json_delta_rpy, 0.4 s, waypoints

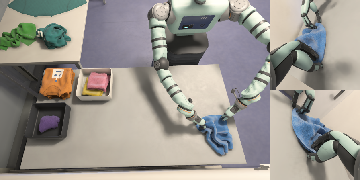R 697 -14 775, 9 13 -99, 57 81 16, 17, tips 13 25 104, 18 54 105, 4 56 105. L 648 158 774, 3 -3 -100, -68 73 -4, 16, tips 13 -26 105, 17 -54 106, 3 -55 105. Base. Camera 923 -379 1797, -42 -1 -91, 3 100 -3

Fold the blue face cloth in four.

{"right": {"position": {"x": 2.1, "y": 1.9, "z": -2.0}, "rotation": {"roll": -1.0, "pitch": 0.6, "yaw": 0.0}, "grip": 0.06, "thumb": {"thumb_x": 0.0, "thumb_y": 5.5, "thumb_z": 0.0}, "index": {"index_x": 0.0, "index_y": -7.1, "index_z": -0.2}, "middle": {"middle_x": 0.0, "middle_y": -7.7, "middle_z": 0.3}}, "left": {"position": {"x": -0.9, "y": 0.6, "z": -1.9}, "rotation": {"roll": 0.1, "pitch": 0.6, "yaw": 0.6}, "grip": 0.02, "thumb": {"thumb_x": -0.1, "thumb_y": -7.8, "thumb_z": -0.7}, "index": {"index_x": 0.0, "index_y": 9.8, "index_z": -0.8}, "middle": {"middle_x": 0.0, "middle_y": 7.9, "middle_z": 0.1}}, "base": {"forward": 0.0, "left": -0.1, "turn_left": 0.0}}
